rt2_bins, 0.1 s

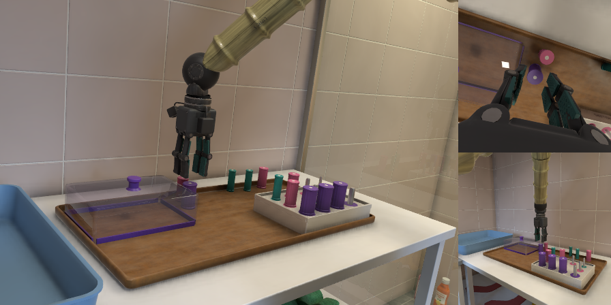R 838 -69 106, 1 0 -100, -12 -99 0, 42. Camera 96 612 372, 66 -72 -21, -72 -69 11

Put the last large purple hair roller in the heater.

0 128 128 122 128 128 128 159
